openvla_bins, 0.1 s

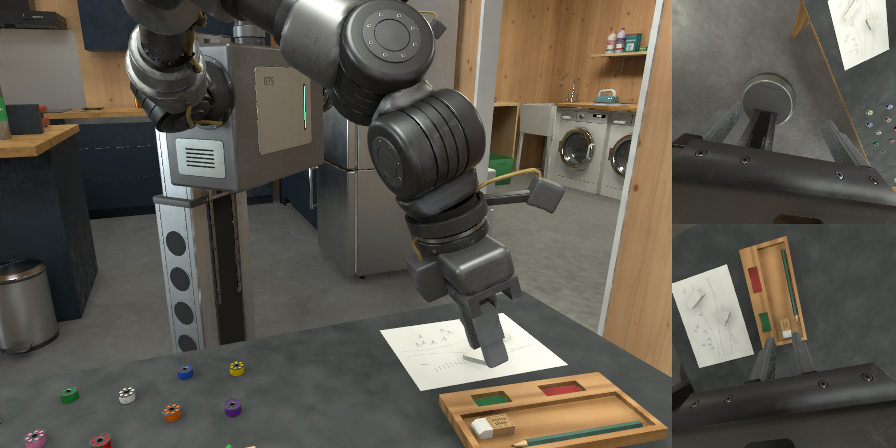R 146 116 455, 35 87 34, 20 28 -94, 23. L 85 -199 823, 1 96 29, -43 27 -86, 110. Camera 1161, -1 -96 -29

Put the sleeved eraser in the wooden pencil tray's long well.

128 128 128 128 128 128 52 128 128 128 128 128 128 255
